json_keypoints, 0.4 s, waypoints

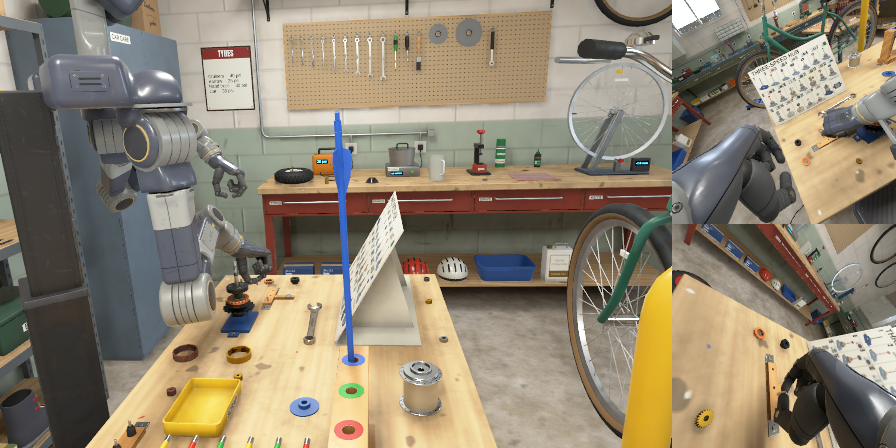R 354 10 912, 13 -20 -97, 95 32 6, 0, tips 17 37 106, 19 53 107, 7 44 68, -10 41 60, -21 40 55. L 374 211 1112, -17 -20 -97, -75 66 -1, 5, tips 17 -33 106, 18 -61 108, 7 -44 74, -10 -40 66, -21 -39 60. Base. Camera -156 -1100 1393, 55 79 -26, 82 -58 -3
{"right": {"points": [338.8, 33.4, 1028.7, 344.5, 6.8, 911.4, 363.4, 13.1, 912.6], "thumb": [17.2, 36.6, 106.2], "index": [19.0, 53.2, 107.3], "middle": [6.6, 43.8, 67.8], "ring": [-10.3, 41.2, 60.4], "little": [-21.3, 40.0, 55.0]}, "left": {"points": [394.3, 234.5, 1227.5, 364.9, 218.9, 1111.6, 383.4, 202.5, 1111.7], "thumb": [17.3, -32.8, 106.3], "index": [18.3, -61.3, 107.5], "middle": [6.6, -43.8, 73.7], "ring": [-10.2, -40.1, 65.9], "little": [-21.1, -38.9, 59.7]}, "base": [0.0, 0.0, 0.000]}

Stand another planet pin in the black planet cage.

{"right": {"points": [301.6, 30.6, 1045.9, 318.6, 9.4, 928.6, 332.9, 23.3, 929.9], "thumb": [17.4, 38.6, 105.5], "index": [19.2, 52.1, 106.9], "middle": [6.6, 43.8, 67.7], "ring": [-10.5, 41.5, 60.1], "little": [-20.5, 40.0, 55.3]}, "left": {"points": [394.3, 234.2, 1227.6, 364.9, 218.8, 1111.6, 383.4, 202.3, 1111.7], "thumb": [17.3, -32.4, 105.8], "index": [18.2, -61.3, 107.4], "middle": [6.6, -43.8, 73.9], "ring": [-10.2, -40.1, 65.8], "little": [-20.8, -38.8, 59.8]}, "base": [0.1, 0.0, 0.000]}
